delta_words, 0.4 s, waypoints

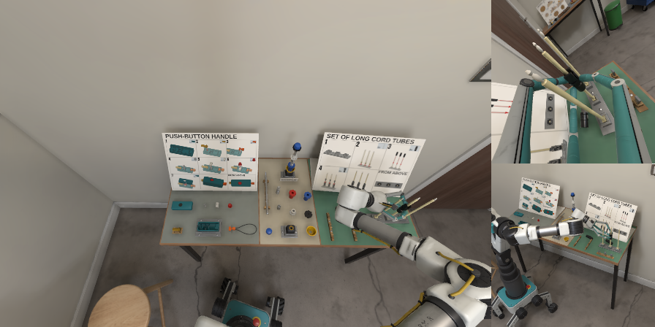R 638 877 343, 90 43 3, -38 83 -41, 22, tips 0 -15 198, 19 10 200, -13 8 198. Base. Camera 1012, 0 84 53, 100 1 0

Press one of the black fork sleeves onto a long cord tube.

R down 64 near 1 tipaway 0 close 16t501504499i486490495m503502500 B500500500
